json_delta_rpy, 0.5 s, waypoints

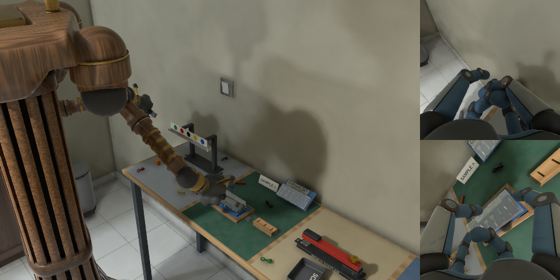R 552 -126 66, 71 14 -69, -68 -14 -72, 0, tips 0 -35 174, 79 -1 179, 0 -26 113, -79 -1 179. L 520 607 175, 57 48 -67, 69 16 70, 0, tips 0 -21 146, 15 0 179, 0 24 105, -15 0 179. Base. Camera -164 -1242 1059, 43 76 -48, 86 -50 -2

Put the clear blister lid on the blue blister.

{"right": {"position": {"x": -2.9, "y": -4.4, "z": -14.2}, "rotation": {"roll": 2.7, "pitch": -4.2, "yaw": 0.3}, "thumb": {"thumb_x": 0.0, "thumb_y": 0.4, "thumb_z": -0.2}, "index": {"index_x": -3.9, "index_y": 0.0, "index_z": 0.2}, "middle": {"middle_x": 0.0, "middle_y": 0.1, "middle_z": -0.1}, "ring": {"ring_x": 3.6, "ring_y": 0.1, "ring_z": 0.2}}, "left": {"thumb": {"thumb_x": 0.0, "thumb_y": -5.2, "thumb_z": -8.3}, "index": {"index_x": -0.1, "index_y": 0.1, "index_z": 0.0}, "middle": {"middle_x": 0.0, "middle_y": 1.3, "middle_z": 5.6}, "ring": {"ring_x": 0.0, "ring_y": 0.0, "ring_z": -0.5}}}
